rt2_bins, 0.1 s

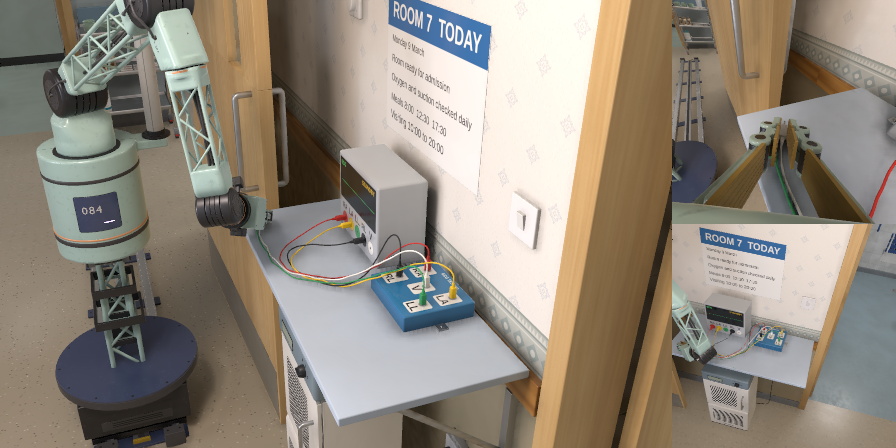R 445 435 29, -74 45 -49, 52 85 0, 12. Camera 2124 82 883, -84 28 -46, 33 94 -2

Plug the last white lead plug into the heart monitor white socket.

0 132 128 131 128 128 125 255
